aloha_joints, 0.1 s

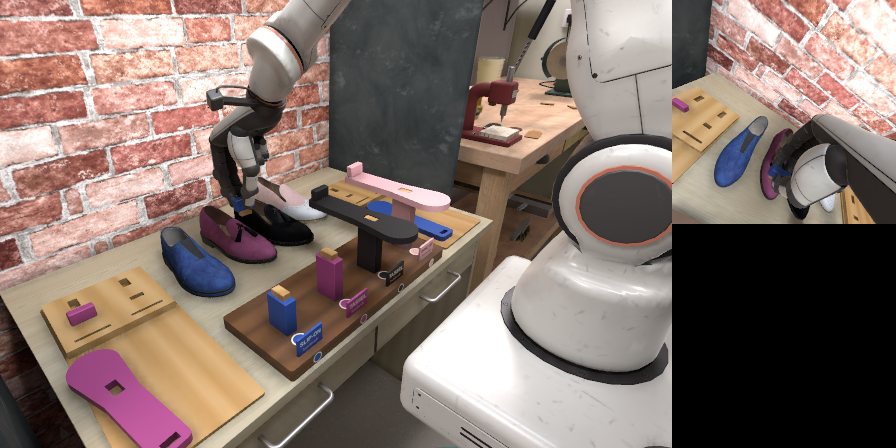R joints -6 13 118 -19 18 16, 631 65 175, -6 1 -100, 100 -3 -6, 9, tips 22 52 176, 34 82 178, 9 82 178, -15 60 80, -31 60 72. Torso joints 508. Base. Camera 28 453 495, 60 -64 -48, -73 -68 0
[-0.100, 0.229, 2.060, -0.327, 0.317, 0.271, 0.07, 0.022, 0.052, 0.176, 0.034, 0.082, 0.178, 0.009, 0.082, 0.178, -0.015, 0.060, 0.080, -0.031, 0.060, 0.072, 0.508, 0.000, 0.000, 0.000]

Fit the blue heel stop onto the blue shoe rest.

[0.020, 0.144, 2.102, -0.119, 0.375, -0.063, 0.00, 0.024, 0.079, 0.166, 0.031, 0.068, 0.173, 0.008, 0.067, 0.171, -0.015, 0.061, 0.079, -0.031, 0.060, 0.072, 0.508, 0.000, 0.000, 0.000]
